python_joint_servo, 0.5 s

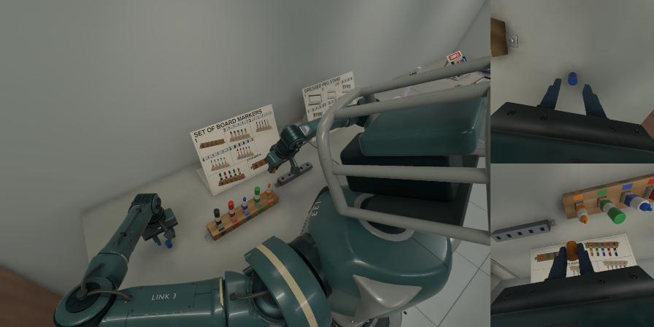R joints 97 35 -95 119 -104 84 82, 431 -91 179, 31 1 -95, -6 100 0, 20. L joints 94 65 -112 97 90 -72 -148, 447 371 65, -1 0 -100, -1 100 0, 42. Torso joints 389. Base. Camera -17 331 811, 59 -38 -71, -54 -84 0
right.servo_j([1.693, 0.608, -1.660, 2.078, -1.807, 1.460, 1.435])
right.gripper.move(0.020)
left.servo_j([1.648, 1.142, -1.958, 1.697, 1.571, -1.262, -2.581])
left.gripper.move(0.042)
torso.move(0.389)
base.move(0.000, 0.000, 0.000)

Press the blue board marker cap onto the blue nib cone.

right.servo_j([1.668, 0.493, -1.691, 2.099, -1.847, 1.466, 1.609])
right.gripper.move(0.014)
left.servo_j([1.627, 1.136, -1.964, 1.689, 1.557, -1.234, -2.579])
